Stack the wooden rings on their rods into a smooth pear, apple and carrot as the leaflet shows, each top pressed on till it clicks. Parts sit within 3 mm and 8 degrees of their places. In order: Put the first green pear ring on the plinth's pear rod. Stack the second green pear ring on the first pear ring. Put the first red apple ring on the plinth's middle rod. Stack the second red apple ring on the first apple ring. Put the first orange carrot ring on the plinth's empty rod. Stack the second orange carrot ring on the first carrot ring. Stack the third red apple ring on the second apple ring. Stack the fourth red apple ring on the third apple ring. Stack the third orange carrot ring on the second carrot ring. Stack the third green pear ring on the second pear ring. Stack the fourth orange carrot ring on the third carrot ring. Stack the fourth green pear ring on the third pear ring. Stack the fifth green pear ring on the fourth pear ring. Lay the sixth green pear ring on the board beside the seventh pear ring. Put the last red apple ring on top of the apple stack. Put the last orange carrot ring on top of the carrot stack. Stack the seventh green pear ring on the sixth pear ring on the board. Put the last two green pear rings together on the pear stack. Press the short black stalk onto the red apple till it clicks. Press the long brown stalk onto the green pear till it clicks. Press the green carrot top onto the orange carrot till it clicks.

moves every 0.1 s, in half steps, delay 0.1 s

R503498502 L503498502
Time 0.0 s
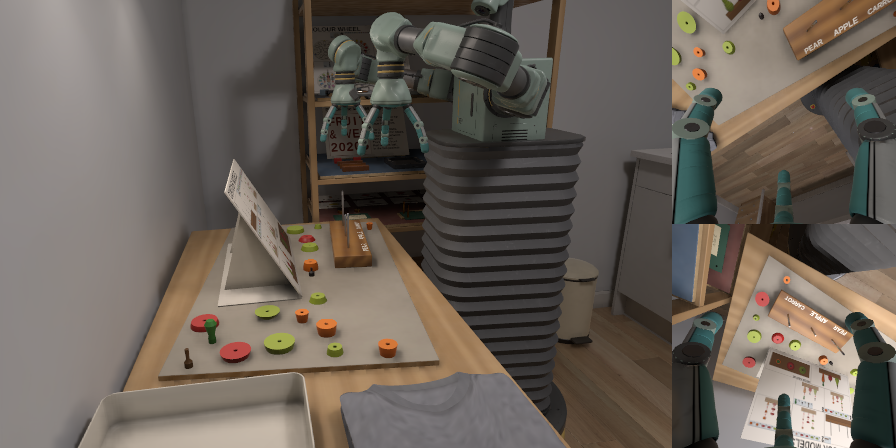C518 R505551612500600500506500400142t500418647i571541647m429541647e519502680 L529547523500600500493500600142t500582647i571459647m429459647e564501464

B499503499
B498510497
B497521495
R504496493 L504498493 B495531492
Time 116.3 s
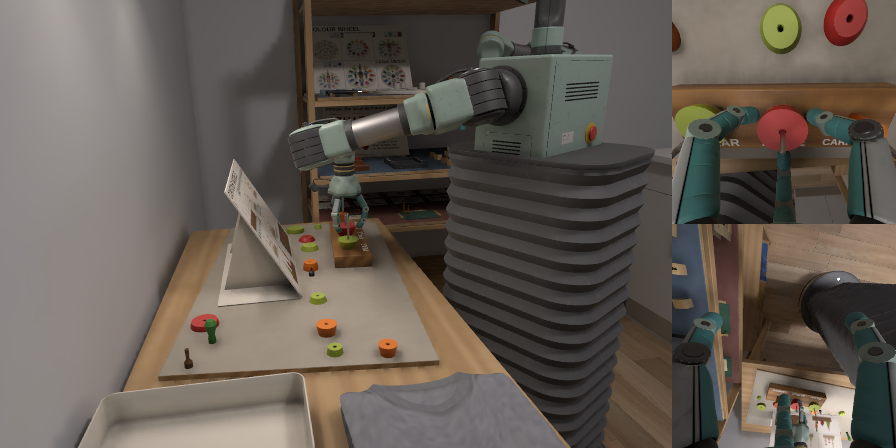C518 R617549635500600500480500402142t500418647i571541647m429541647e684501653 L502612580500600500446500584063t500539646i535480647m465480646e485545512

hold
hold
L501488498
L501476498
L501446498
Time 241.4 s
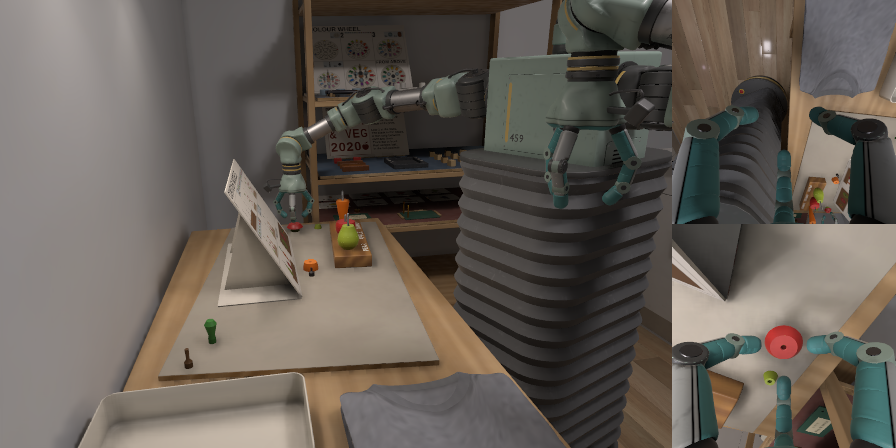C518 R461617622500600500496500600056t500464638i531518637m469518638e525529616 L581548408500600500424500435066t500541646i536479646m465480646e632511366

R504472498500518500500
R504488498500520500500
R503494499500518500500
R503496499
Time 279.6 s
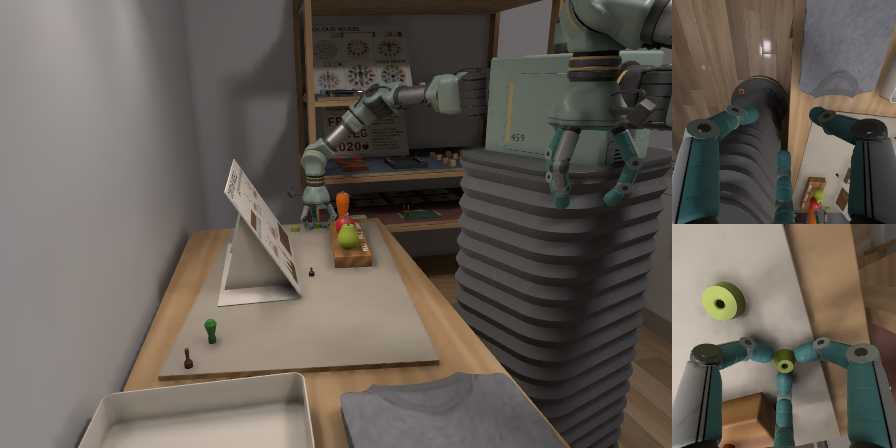C518 R479630629500600500573500569026t500479632i519511632m482511632e533526623 L581548408500600500424500435066t500541646i536479646m465480646e632511366

Rm503497501
R504506500t500504500i496498500m504497500
Rt500499500i499500500m500499500
Rt500506495i490494493m510494493
Rt500513490i481489485m518489485
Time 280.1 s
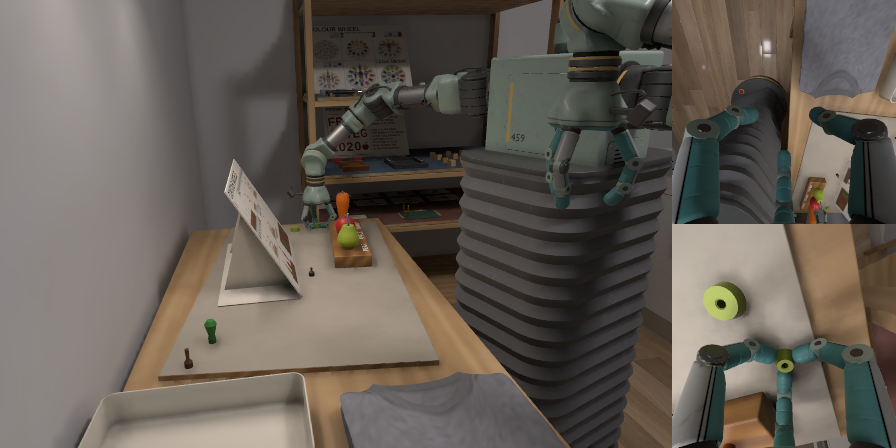C518 R479630629500600500573500569021t500483632i516509632m484510632e533526623 L581548408500600500424500435066t500541646i536479646m465480646e632511366

Rt500518487i476486479m524486479
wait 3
R504502500
R504498500
R503494499
R503492499
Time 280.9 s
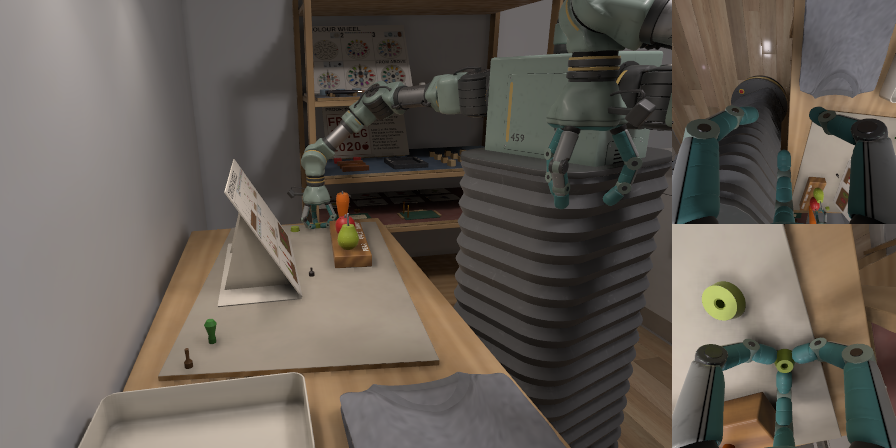C518 R479630629500600500573500569020t500483632i516509632m484510632e533526623 L581548408500600500424500435066t500541646i536479646m465480646e632511366

R503490499
R504486500
R504484500
R503484499
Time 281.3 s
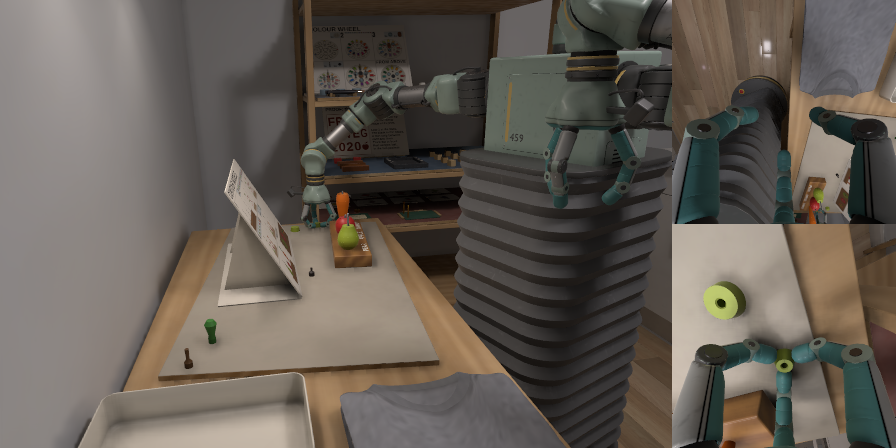C518 R479629630500600500572500569020t500483632i516509632m484509632e534526624 L581548408500600500424500435066t500541646i536479646m465480646e632511366

R501480498
R499478497
R491480495
R481488489
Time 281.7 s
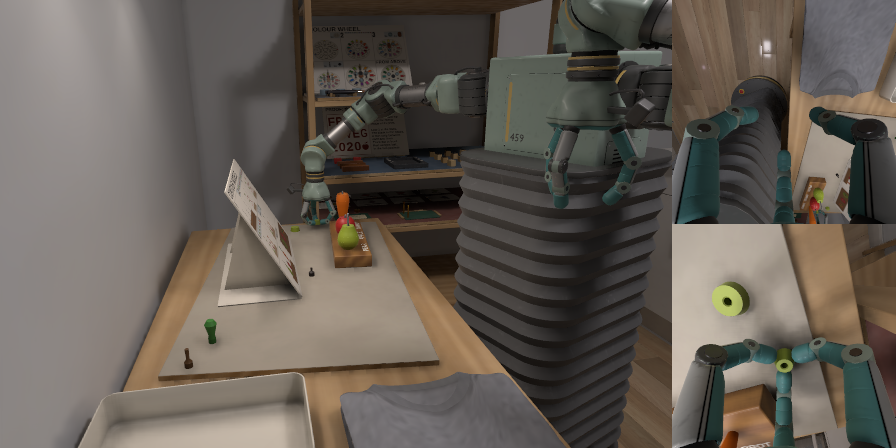C518 R479627629500600500572500569020t500483632i516509632m484509632e535525625 L581548408500600500424500435066t500541646i536479646m465480646e632511366

R460492481
R441496474
R429496466
R427496465
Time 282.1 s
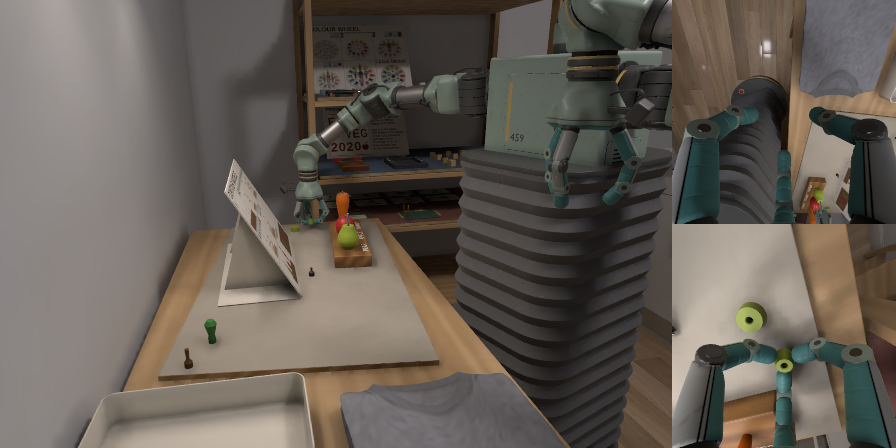C518 R472626626500600500572500569020t500483632i516509632m484509632e531526622 L581548408500600500424500435066t500541646i536479646m465480646e632511366

R438496472
R454496479
R475500487
R490504494t500514490i480490485m519489485
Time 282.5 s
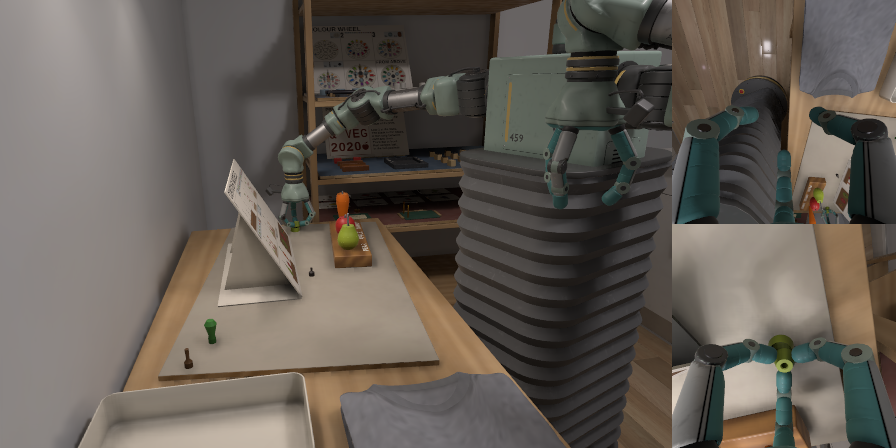C518 R462626622500600500572500569020t500483632i516509632m484509632e522529613 L581548408500600500424500435066t500541646i536479646m465480646e632511366

Rt500505497i493496496m507496496
Rt500499500i501500500m499500500
Rt500498500i502501500m498501500
Rt500496500i503502500m497502500
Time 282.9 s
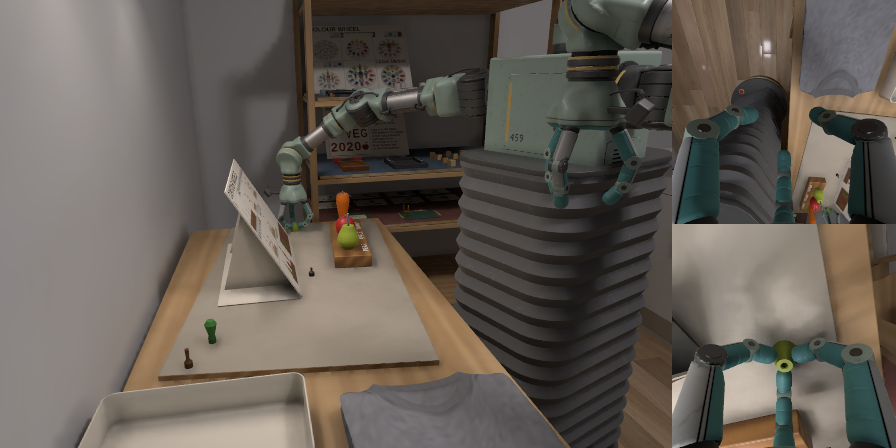C518 R461627622500600500572500569021t500482632i517509632m484509632e520530611 L581548408500600500424500435066t500541646i536479646m465480646e632511366

Rt500495500i504503500m496503500
Rt500491500i507504500m493504500
hold
Ri504503500
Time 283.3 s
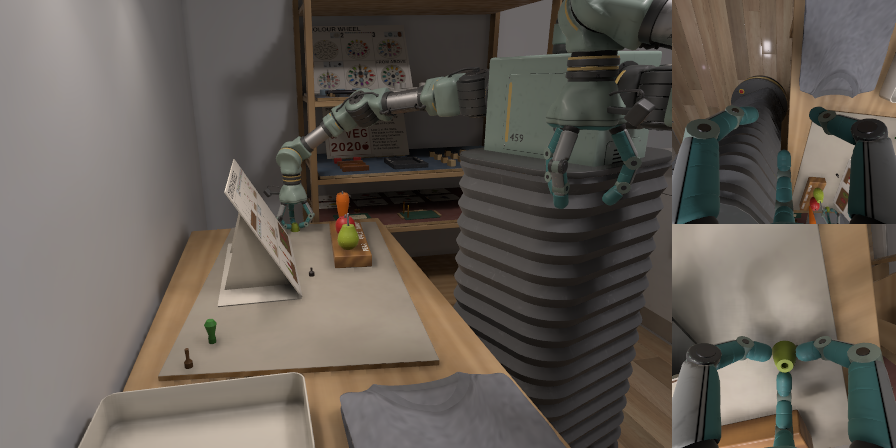C518 R461627622500600500572500569034t500475632i522512632m479513632e520530611 L581548408500600500424500435066t500541646i536479646m465480646e632511366

hold
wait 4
R504502498
R504508498
R504510498
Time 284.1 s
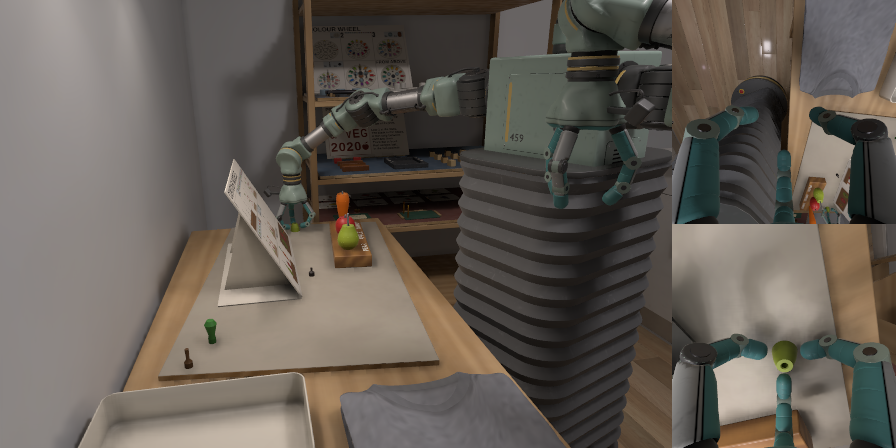C518 R461627622500600500572500569040t500472632i524514632m476514632e520530611 L581548408500600500424500435066t500541646i536479646m465480646e632511366

R503506499
hold
hold
hold
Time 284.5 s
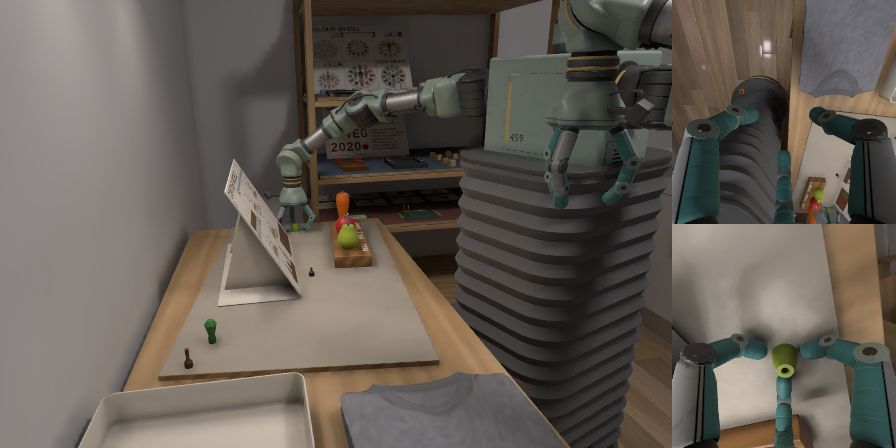C518 R461629622500600500572500569040t500472632i524514632m476514632e519532610 L581548408500600500424500435066t500541646i536479646m465480646e632511366

Rt500505500i496498500m503498500
Rt500506500m504498500
Ri496498500
Rt500503500i496497500m504498500
Rt500502500i496497500m504498500
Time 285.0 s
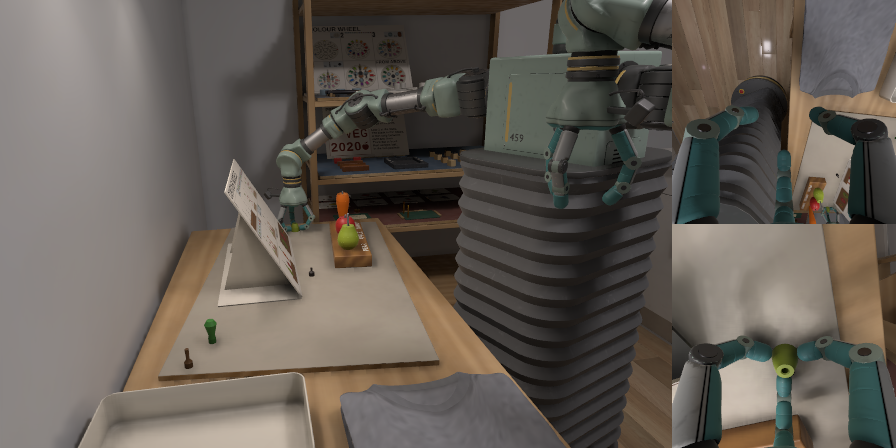C518 R461629622500600500572500569031t500477632i521512632m479512632e519532610 L581548408500600500424500435066t500541646i536479646m465480646e632511366

Rt500502500i496497500m504498500
Rt500503500i496498500m504498500
Rt500503500i495498500m504497500
Rt500499500i499500500m501499500
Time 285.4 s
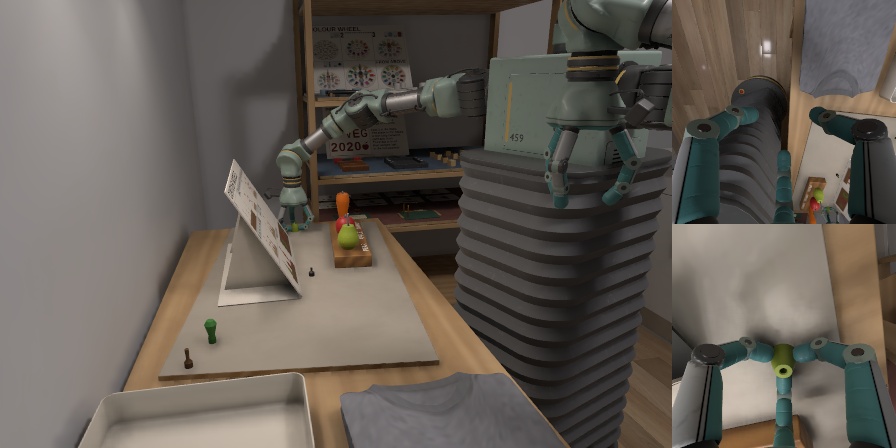C518 R461629622500600500572500569024t500479633i517510633m483510633e519532610 L581548408500600500424500435066t500541646i536479646m465480646e632511366

Rt500501498i496498497m503498497
Rt500503497i494497495m506497495
Rt500504497
Rt500504498i494497496
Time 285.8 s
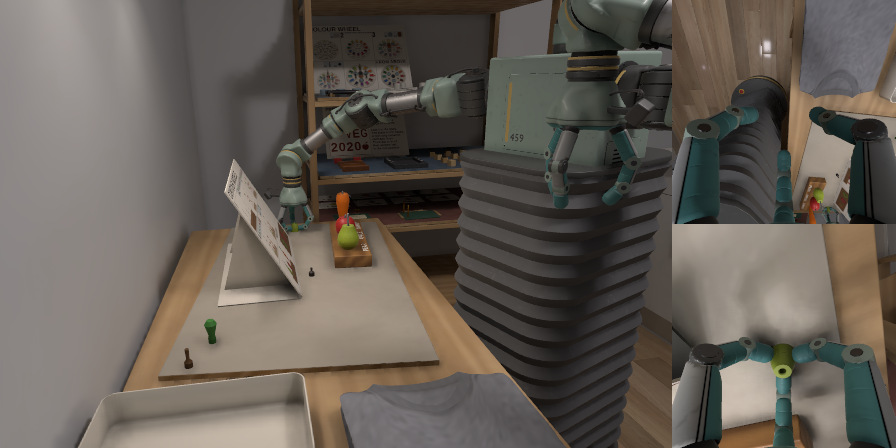C518 R461629622500600500572500569024t500479632i517509632m483510632e519532610 L581548408500600500424500435066t500541646i536479646m465480646e632511366

Rm506497497
hold
hold
R503494499
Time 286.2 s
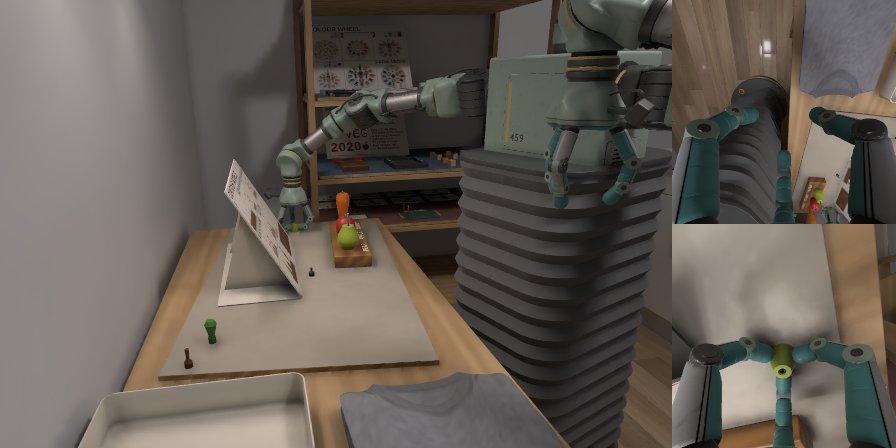C518 R461629622500600500572500569024t500479632i516509632m483510632e519532610 L581548408500600500424500435066t500541646i536479646m465480646e632511366

R503490499
R503482499
R504472500
R503456499
R504440498
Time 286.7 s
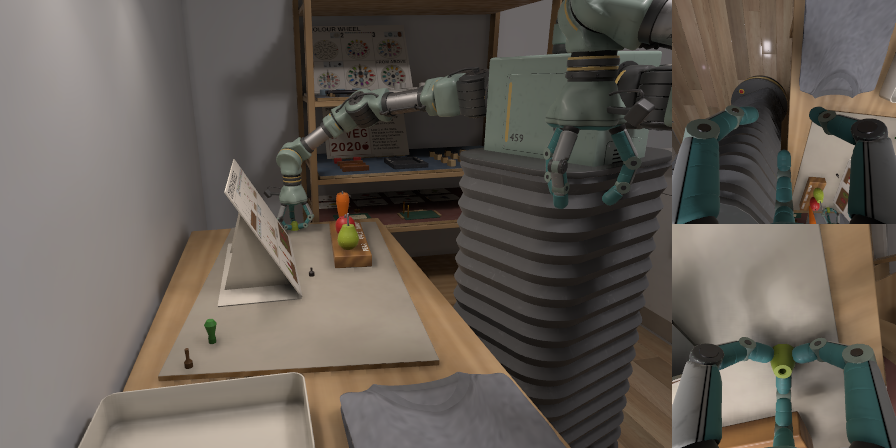C518 R461627622500600500572500569024t500479632i516509632m483510632e520530611 L581548408500600500424500435066t500541646i536479646m465480646e632511366

R509414489
R518392478
R532384459
R542388442
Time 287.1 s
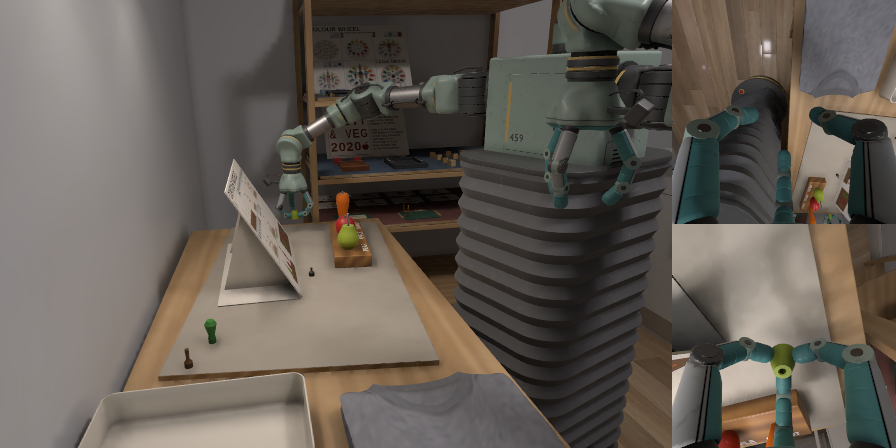C518 R462615620500600500572500569024t500479632i516509632m483510632e525524617 L581548408500600500424500435066t500541646i536479646m465480646e632511366

R556404424
R563418412i495496496
R569436402
R572448396
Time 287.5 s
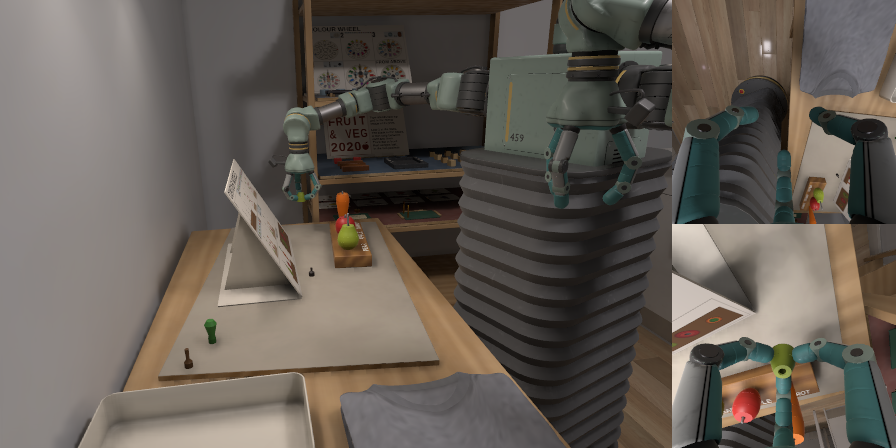C518 R469599609500600500572500569024t500479632i516509632m483510632e536522626 L581548408500600500424500435066t500541646i536479646m465480646e632511366

R575458391
R576466390
R579474389
R579480389
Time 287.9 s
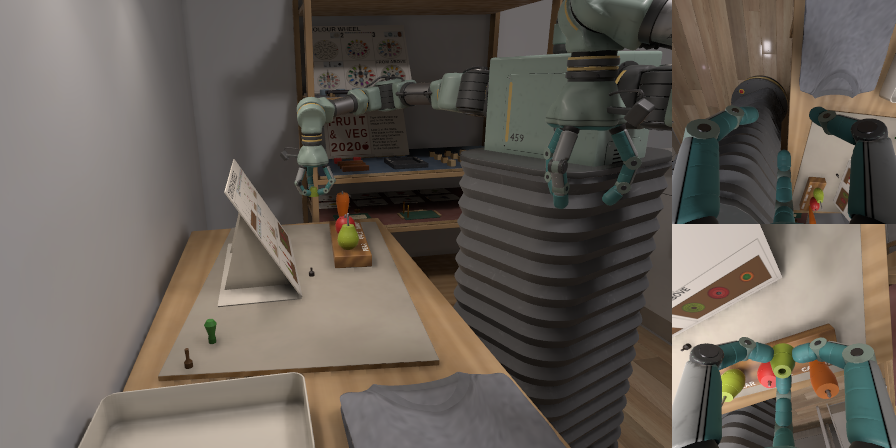C518 R481591592499600500572500569024t500479632i517509632m483510632e541522629 L581548408500600500424500435066t500541646i536479646m465480646e632511366

R579484389
R579488389
R579490389
R578492391
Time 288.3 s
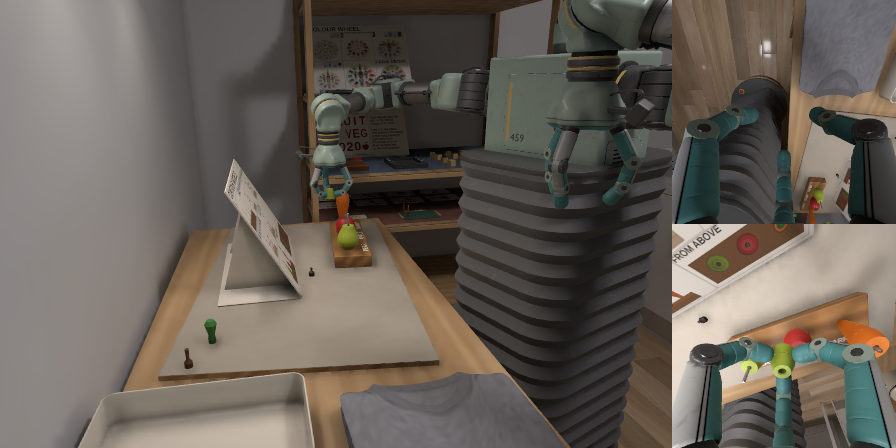C518 R494589573499600501572500569024t500479632i517509632m483510632e538521627 L581548408500600500424500435066t500541646i536479646m465480646e632511366

R570494404
R557496422
R536496452
hold
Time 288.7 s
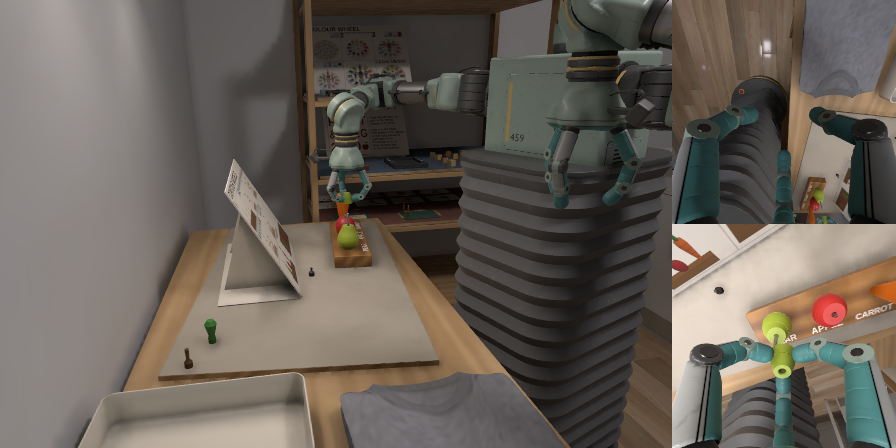C518 R505588557500600501572500569024t500479632i517509632m483510632e530520622 L581548408500600500424500435066t500541646i536479646m465480646e632511366

hold
hold
hold
hold
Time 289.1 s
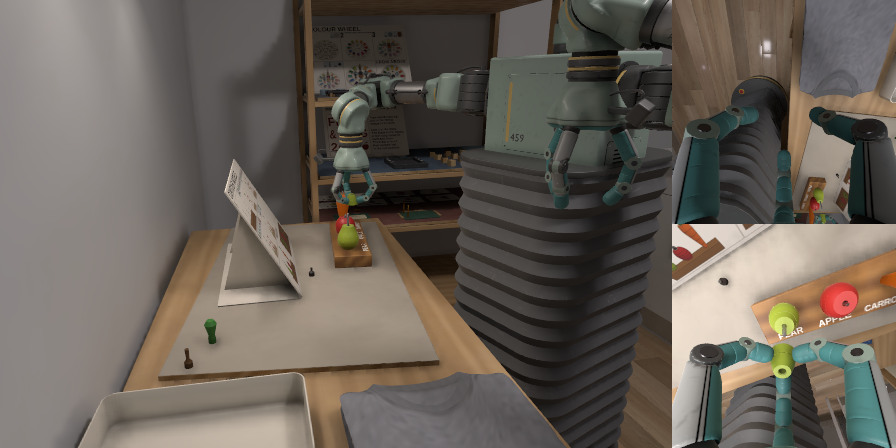C518 R507588554500600500572500569024t500479632i517509632m483510632e529520620 L581548408500600500424500435066t500541646i536479646m465480646e632511366

hold
hold
R502498501
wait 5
R503498499i495496497m507497496
hold
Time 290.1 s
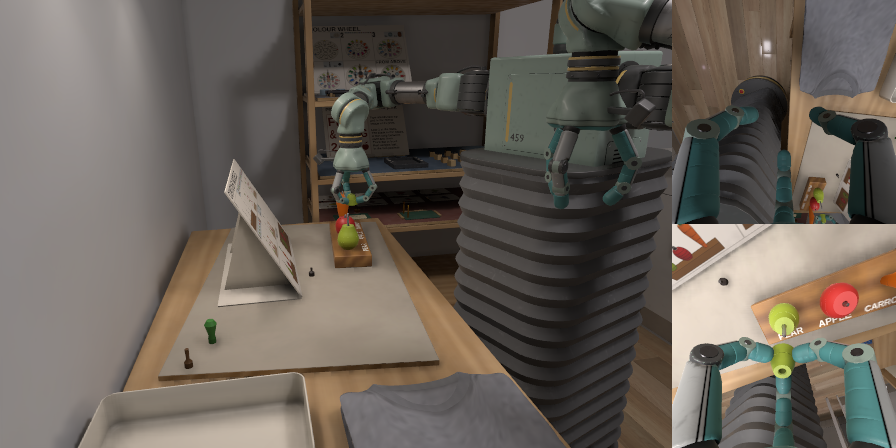C518 R507588554500600500572500569024t500479632i517509632m483510632e529520620 L581548408500600500424500435066t500541646i536479646m465480646e632511366

R497506501
R487524506
R483536508
R489534507
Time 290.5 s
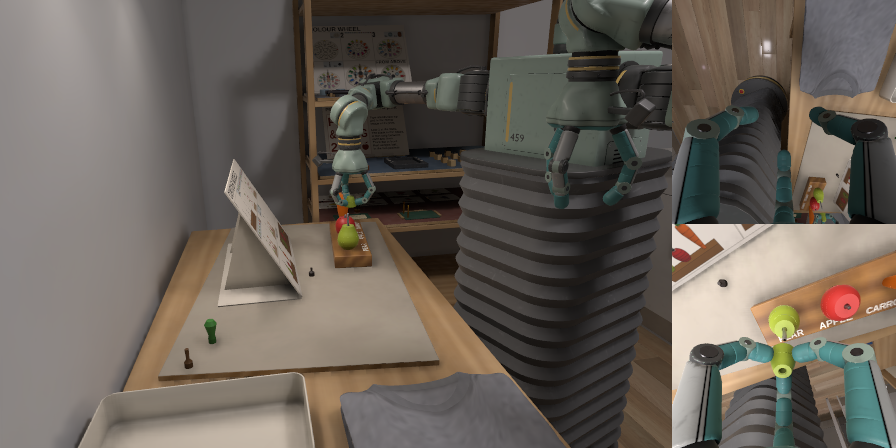C518 R506591554500600500572500569024t500479632i517509632m483510632e528520620 L581548408500600500424500435066t500541646i536479646m465480646e632511366

R495524504e492496493 Le496500502
R499516502
R502512501
R503516499
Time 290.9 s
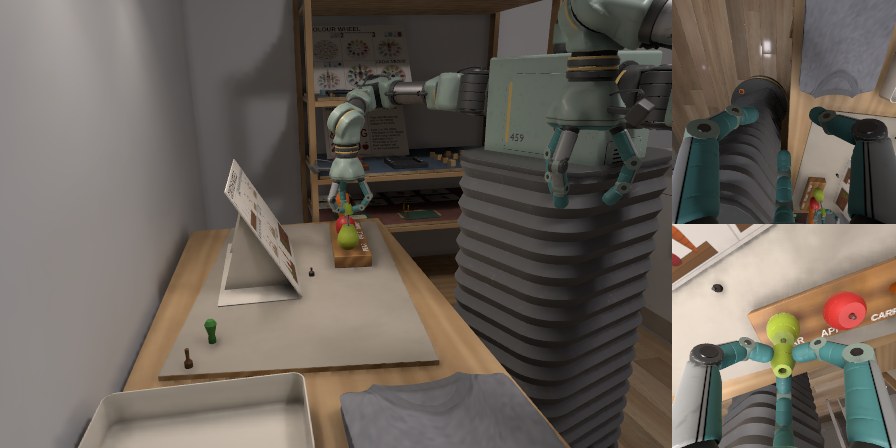C518 R504595555500600500572500569024t500479632i517509632m483510632e528520619 L581548408500600500424500435066t500541646i536479646m465480646e632511366

R503524499
R503540499
R502544501
R502534501
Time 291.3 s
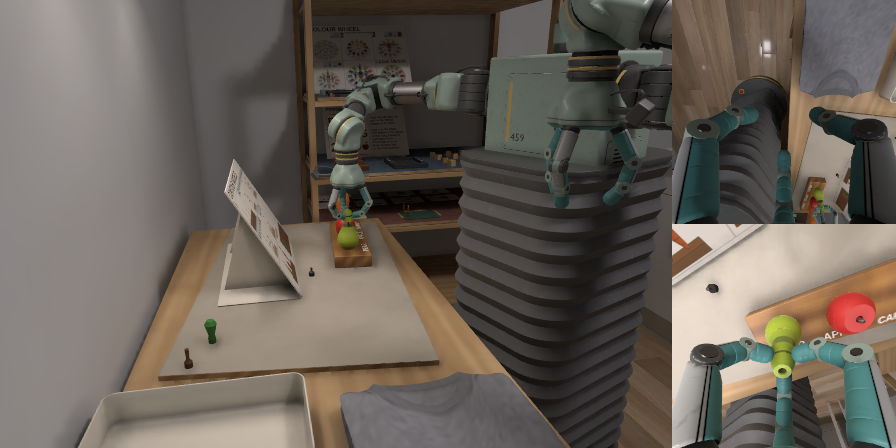C518 R504600555500600500572500569022t500480632i517508632m484510631e527521619 L581548408500600500424500435066t500541646i536479646m465480646e632511366

R502518501t500502499i497498499m502498499
Rt500501500i499500500m500499500
Rt500499500i501501500m499500500
Rt500497500i502501500m498501500
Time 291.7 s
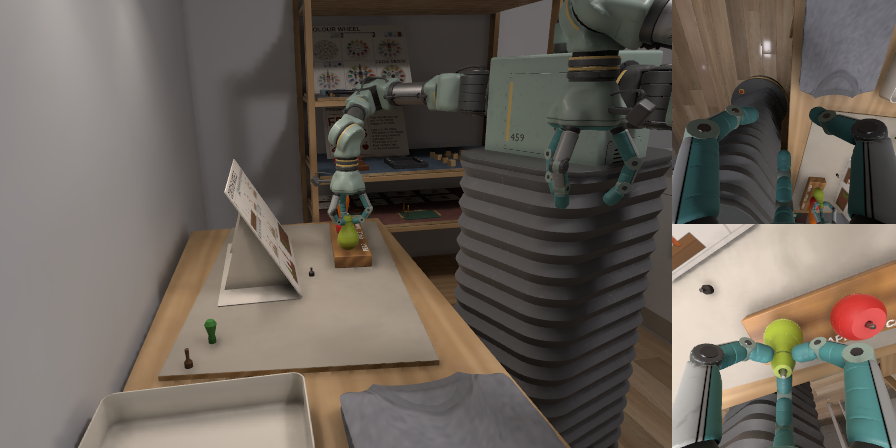C518 R504604555500600500572500569023t500479632i517508632m484510632e526522618 L581548408500600500424500435066t500541646i536479646m465480646e632511366

Rt500496500i503502500m497502500
Rt500495500i504502500m496502500
R503498499t500498500i504502500
Rt500499500i503502500m497502500
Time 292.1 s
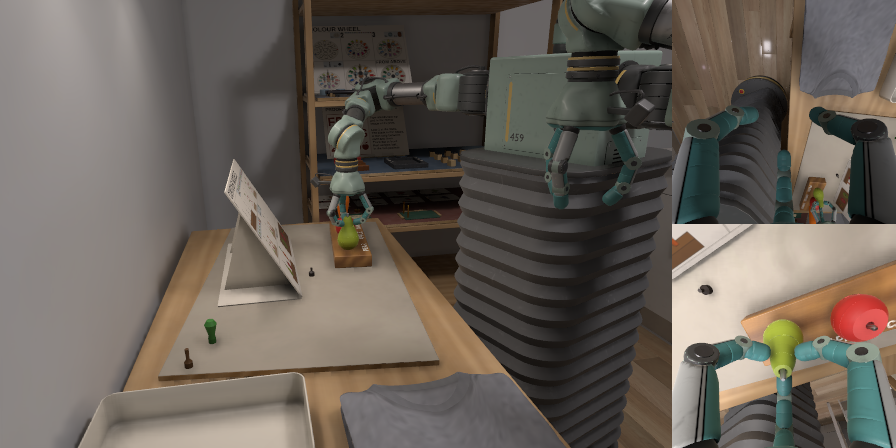C518 R504604555500600500572500569031t500475632i521510632m481512632e526522618 L581548408500600500424500435066t500541646i536479646m465480646e632511366

Ri501502500
hold
Rm499500501
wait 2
R502488501 L509498477500496500500t500493500i494504500m506503500
R502476501 L516498454500492500500t500489500i490506500m510505500
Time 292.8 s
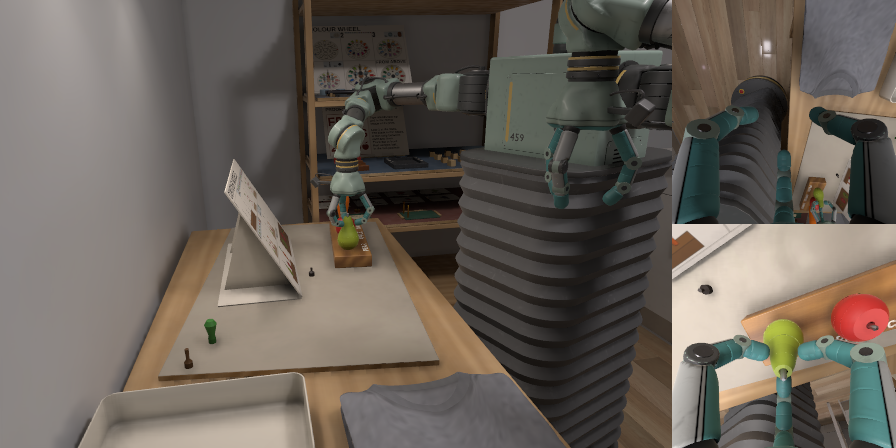C518 R504604555500600500572500569035t500474632i522512632m478513633e526522618 L581548408500600500424500435066t500541646i536479646m465480646e632511366

R503444499 L525498420500488500500t500488500i490506500m510506500
R504412498 L532498400500484500500t500489500i490506500m510506500
R505382496500508500500 L534498401500484500500t500490500i490506500m510506500
R507368492500516500500 L529498417500486500500t500498499i496502499m503502499
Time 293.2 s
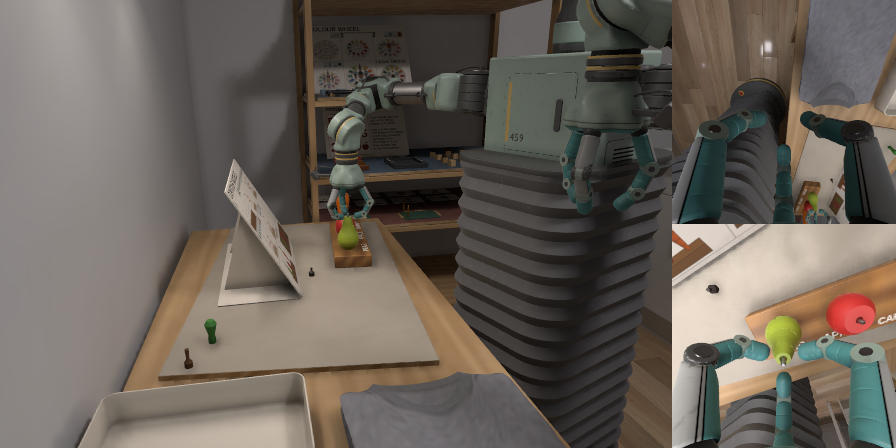C518 R504597555500600500572500569035t500474632i522513632m478513633e527521619 L584548398500600500427500431042t500528646i526485646m474485646e642511365

R507362485500522500500 L518498448t500498500i498501500m501501500
R510362476500524500500 L509498473t500499500i499501500m501500500
R514366462501526498500 Lt500495499i494503498m506503498
R519372446501526498500e453444450 Lt500499500i499500500m501500500
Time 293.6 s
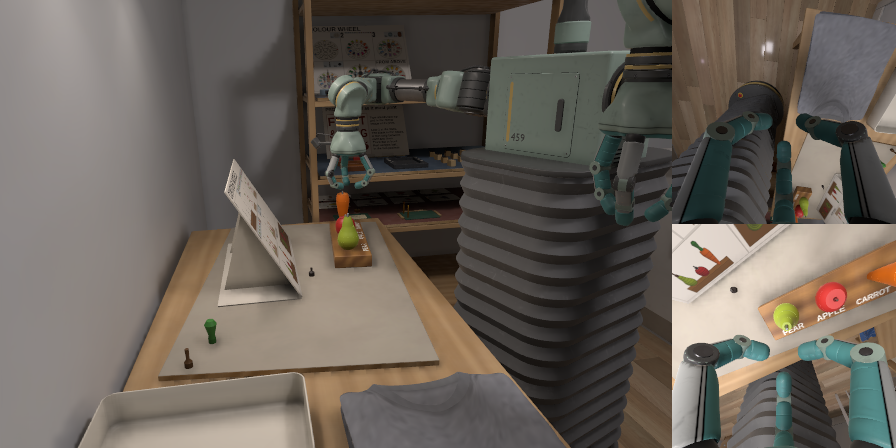C518 R505575553499600500579501561035t500474632i522513632m478513633e528517620 L587548387500600501432500427032t500524646i521488646m479488646e650511365

R526384427501526498500 L502498501t500498499i496502499m503502499
R532400409500526500500 Lt500500501i501500501m500500501
R538422392500526500500 Lt500499500i498501500m501501500
R540442384500526500500 Lt500496499i495503498m505503498
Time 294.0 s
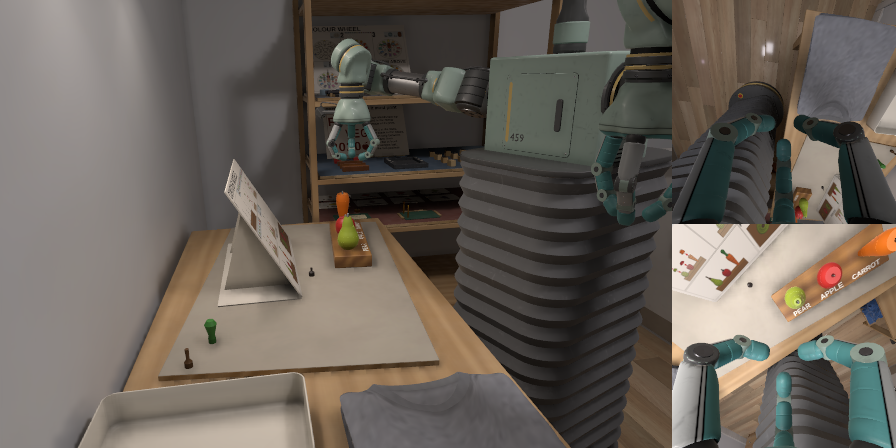C518 R508556542500600500587500549035t500474632i522513632m478513633e520507610 L587548387500600500432500427025t500521646i517490646m482489645e650511365

R538464392500522500500 Lt500499500i499500500m500501500
R532480409498518499500 Lt500497499i496502499m504502499
R523490444 Lt500502501i503498502m497498502
Lt500502501
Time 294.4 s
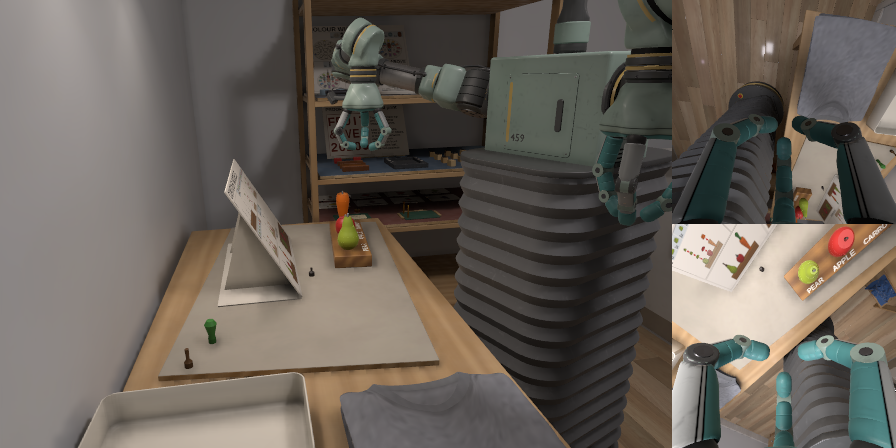C518 R514548524499600501593501537035t500474632i522513632m478513633e509500593 L587548386500600500432500427021t500519646i515491645m484491645e650511365

hold
R502498501500500500500
hold
Li501500500
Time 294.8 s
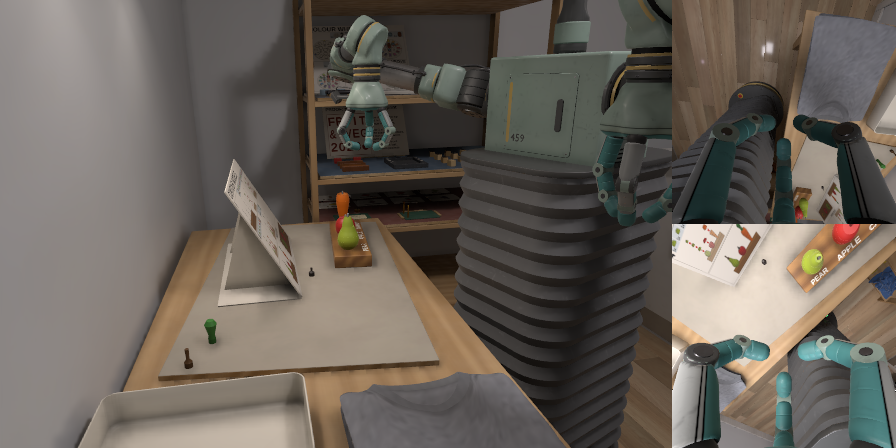C518 R515548520500600500594500534035t500474632i522513632m478513633e507499589 L587548386500600500432500427025t500521646i517490647m482489646e651511365

hold
hold
R502498504
hold
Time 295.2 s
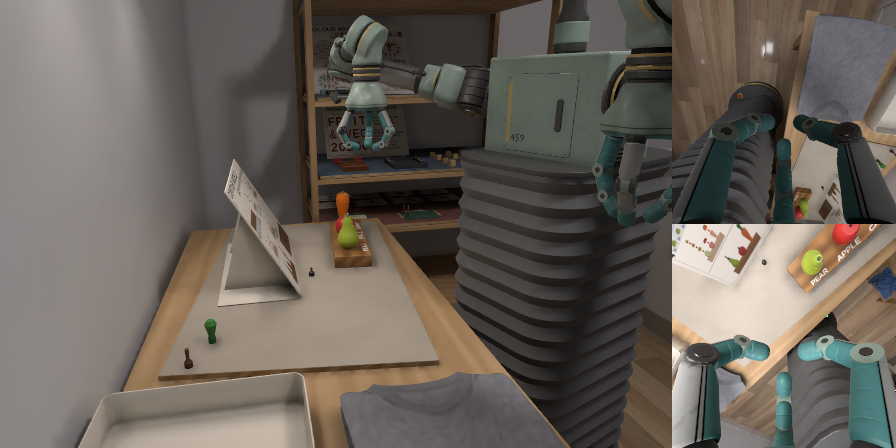C518 R515548520500600500594500535035t500474632i522513632m478513633e507499589 L587548386500600500432500427026t500521646i518490647m482489646e651511365

hold
R502498504
hold
hold
B500500498
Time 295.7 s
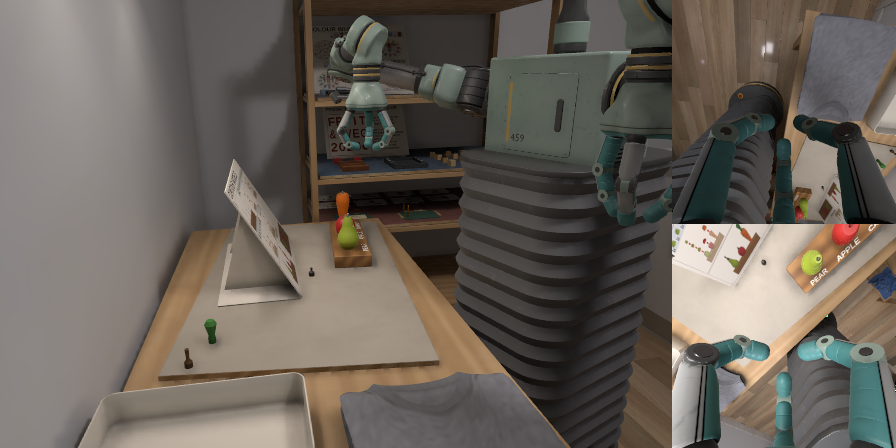C518 R515548520500600500594500535035t500474632i522513632m478513633e507499589 L587548386500600500432500427026t500521646i518490647m482489646e651511365

B500500493
B499500486
B499500478
B498501470
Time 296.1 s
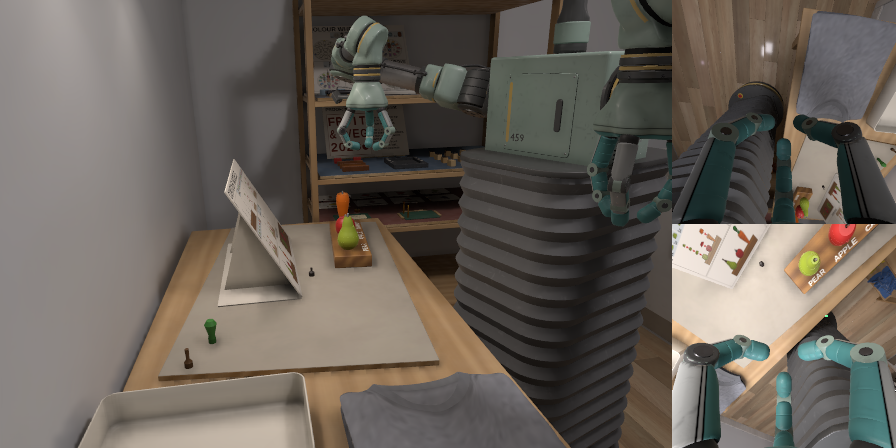C518 R516548522500600500595500533035t500474632i522513632m478513633e509499592 L585548387500600500430500428026t500521646i518490647m482489646e648511365

B498501463
B498501456
B497501450
B497501444
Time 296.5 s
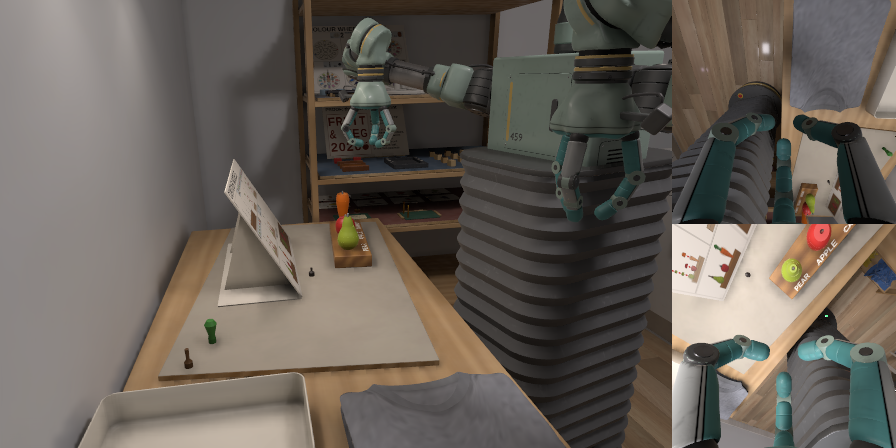C518 R519548534500600500597500522035t500474632i522513632m478513633e520499604 L573548392500600500423500436026t500521646i518490647m482489646e633511363

B497501438
B497501433
B496501428
B496501425
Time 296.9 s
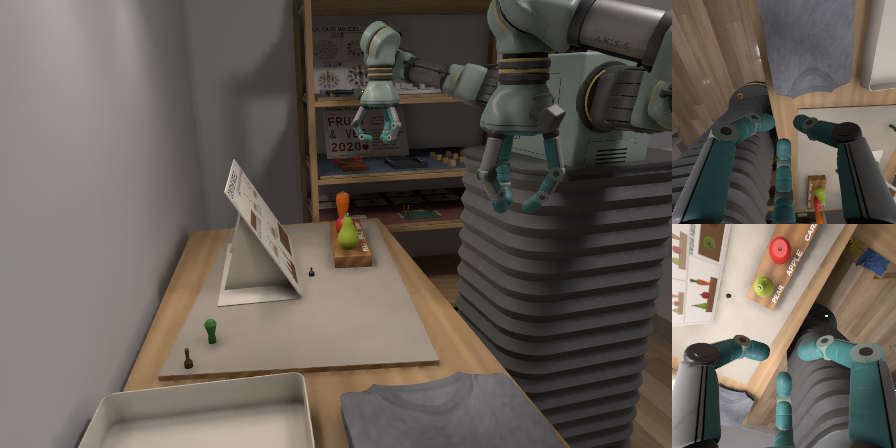C518 R527548553500600500600500504035t500474632i522513632m478513633e540499621 L554548403500600500413500451026t500521646i518490647m482489646e608511364

B496501422
B496502419
B495502417
B495502416
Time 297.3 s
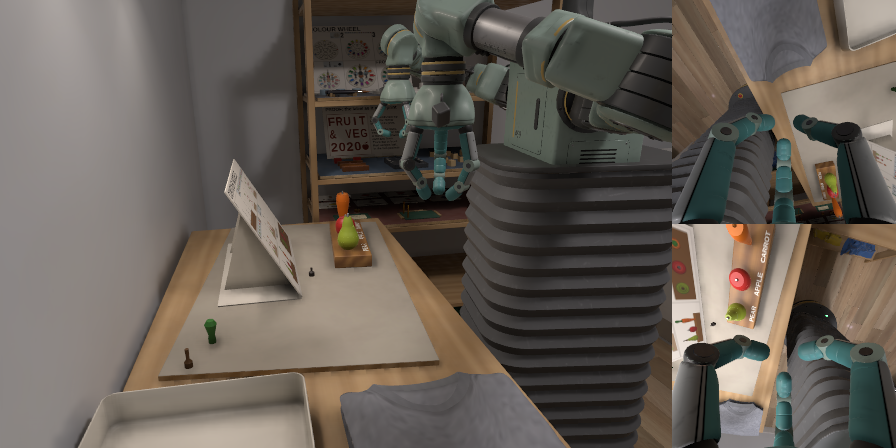C518 R542548575500600500598500481035t500474632i522513632m478513633e571499638 L533548423500600500404500473026t500521646i518490647m482489646e577511372

B496501416
B496501416
B496502417
B495502419
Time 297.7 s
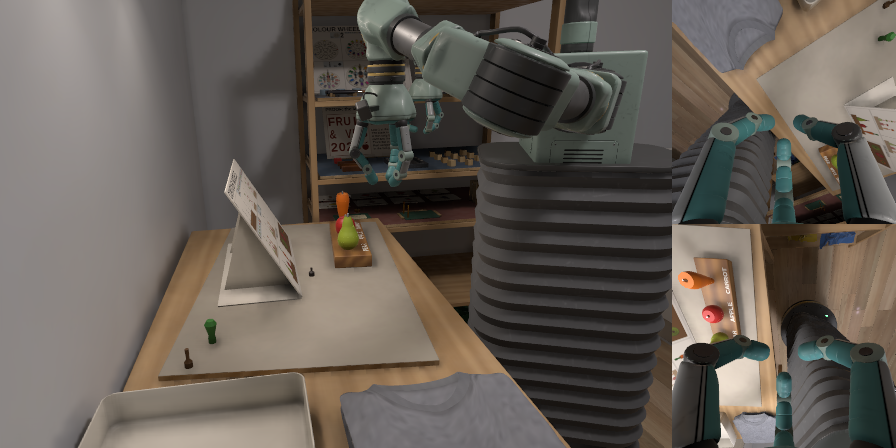C518 R563548593500600500590500457035t500474632i522513632m478513633e607499647 L517548448500600500400500498026t500521646i518490647m482489646e546511388

B496501421
B496501424
B496502428
B496501433
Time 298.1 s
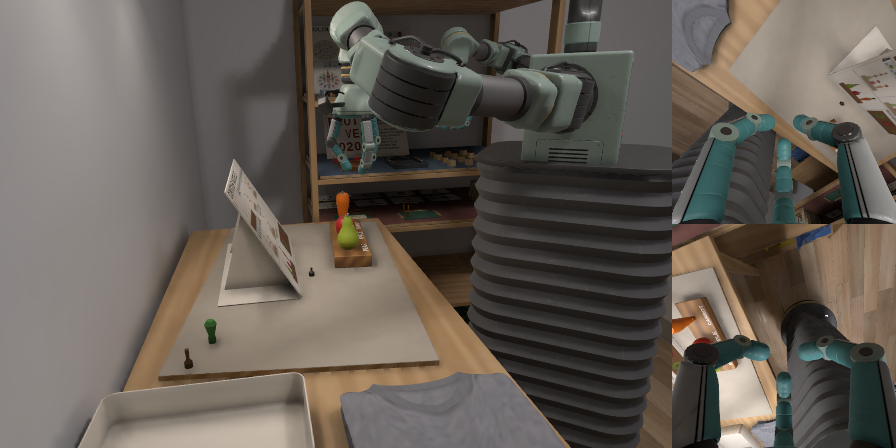C518 R587548605500600500577500436035t500474632i522513632m478513633e642499647 L508548475500600500402500522026t500521646i518490647m482489646e522511410

B497501438
B497501444
B497501450
B498501456
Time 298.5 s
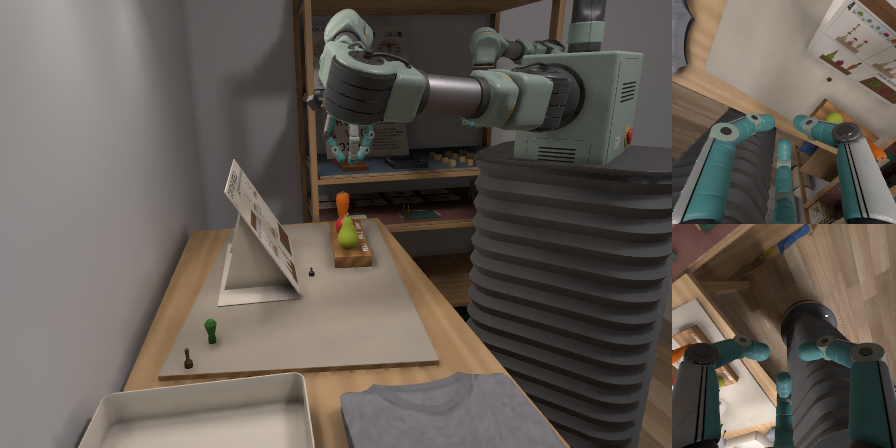C518 R608548611500600500564500423035t500474632i522513632m478513633e670499641 L505548498500600500408500540026t500521646i518490647m482489646e506511432

B498501463
B498500470
B499500477
B500500485
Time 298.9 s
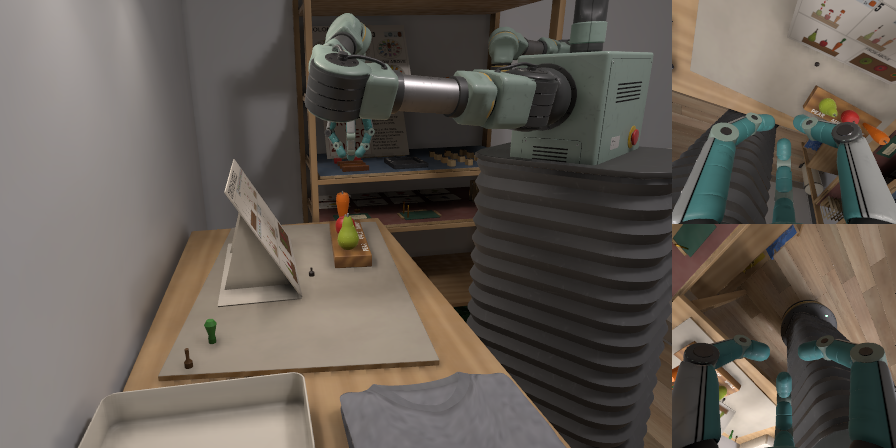C518 R620548612500600500555500416035t500474632i522513632m478513633e686499635 L506548512500600500414500550026t500521646i518490647m482489646e499511446

B500500493
B500503492
B500509478
B500515460
